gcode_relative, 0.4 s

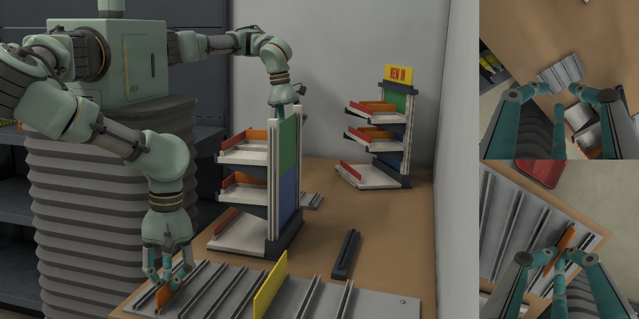R 365 -362 804, -1 0 -100, -100 -1 1, 0, tips 0 -10 146, 5 4 145, -5 4 146. L 404 318 960, 19 0 -98, 98 3 19, 36, tips 0 26 147, 23 -13 146, -23 -13 146. Base. Camera 784 -1091 1260, -34 90 -25, 93 36 0

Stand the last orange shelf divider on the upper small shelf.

T1 G91 G1 X1.9 Y21.5 Z54.1 A0.1 B-0.1 C-5.6 S23.8
T1 M100 (thumb) 0.0 -1.2 0.5
T1 M100 (middle) 1.5 0.0 -1.4
T2 G91 G1 X0.0 Y0.0 Z0.0 A0.0 B0.0 C0.0 S36.6
